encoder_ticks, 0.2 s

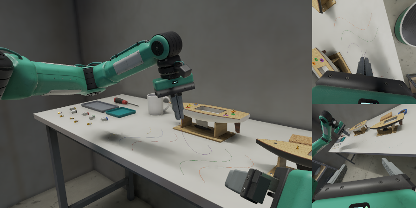R joints 44 21 -21 97 -88 87 -15, 608 -66 975, -2 90 -43, 89 -18 -42, 110. L joints 57 68 -43 114 78 -104 140, 530 414 934, 16 4 -99, -97 -20 -16, 1. Torso joints 536. Camera 477 -300 1153, -2 97 -25, 100 1 -4
2553,2288,1812,3157,1050,3039,1876,110,2697,2823,1561,3347,2930,870,3637,1,536

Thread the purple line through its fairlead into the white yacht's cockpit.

2553,2288,1812,3157,1050,3039,1876,110,2761,2814,1566,3314,2919,845,3634,5,536
